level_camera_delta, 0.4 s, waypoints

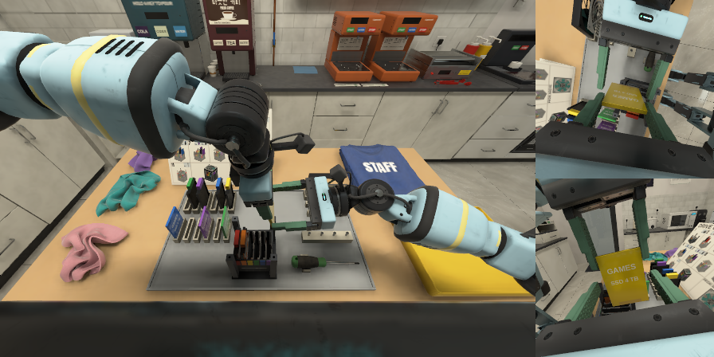R 21 358 256, -99 17 1, -1 -16 99, 88. L -2 318 249, 16 97 17, 1 17 -99, 69. Base. Head 0 46. Camera 588, 0 72 69, 100 0 0

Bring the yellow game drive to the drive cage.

R497501500 L500500500500500500491 E501500
